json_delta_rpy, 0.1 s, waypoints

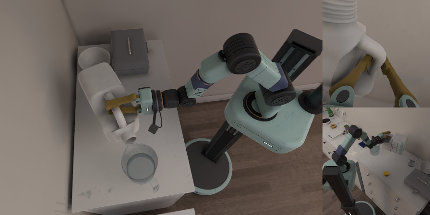R 386 -367 286, 70 -71 -7, 6 -5 100, 16. Camera 558 -91 832, -42 -25 -87, -58 81 4

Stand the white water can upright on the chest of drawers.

{"arm": {"position": {"x": -2.2, "y": -0.8, "z": 6.0}, "rotation": {"roll": -0.9, "pitch": 0.1, "yaw": 0.1}, "grip": 0.00}}
